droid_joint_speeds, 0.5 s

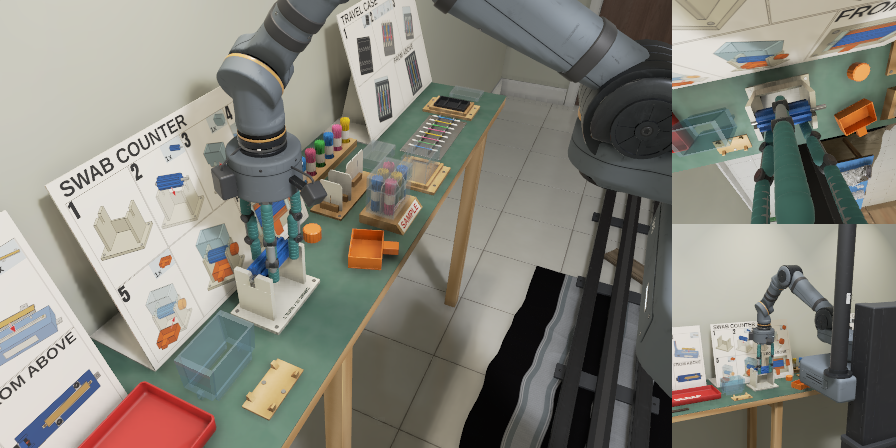R joints 2 -13 52 90 -12 44 -31, 631 69 89, 1 -1 -100, 51 -86 1, 51. Torso joints 819. Camera 250 584 636, 37 -70 -61, -89 -46 -1

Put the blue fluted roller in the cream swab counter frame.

[0.00, 0.00, 0.06, 0.00, 0.02, -0.06, 0.02, 0.71, 0.000]
